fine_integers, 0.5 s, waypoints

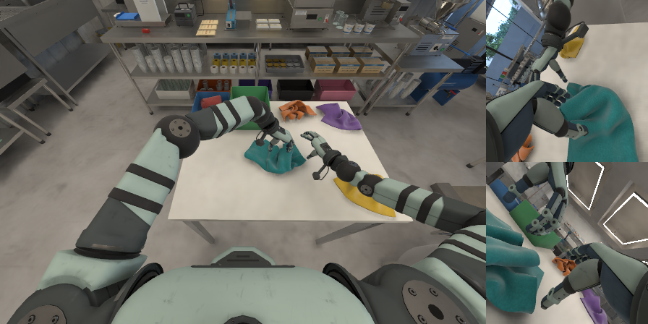R 566 -271 872, 58 23 -78, 73 27 62, 81, tips 12 -10 103, 18 89 104, 3 90 105, -11 89 102. L 538 -152 886, 0 0 -100, 1 100 0, 59, tips 13 -3 105, 17 -75 106, 3 -75 105, -11 -76 102. Base. Head 0 56. Camera 126 -3 1411, 56 0 -83, 0 -100 0
56626,-27125,87180,15217,21820,7754,8060,1241,-1018,10295,1765,8932,10398,350,8972,10498,-1051,8930,10241,53770,-15162,88642,-202,-31388,-23,5943,1266,-313,10472,1735,-7497,10573,335,-7534,10548,-1051,-7581,10236,0,0,0,0,9778

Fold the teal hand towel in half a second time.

56673,-27048,88462,15356,22766,6795,5506,1239,632,10421,1757,7258,10514,354,7145,10496,-1045,7104,10226,55481,-12784,88550,2814,-31231,-65,4709,1278,-1219,10472,1732,-7051,10572,339,-6935,10551,-1051,-7181,10236,6,-9,1,0,9782
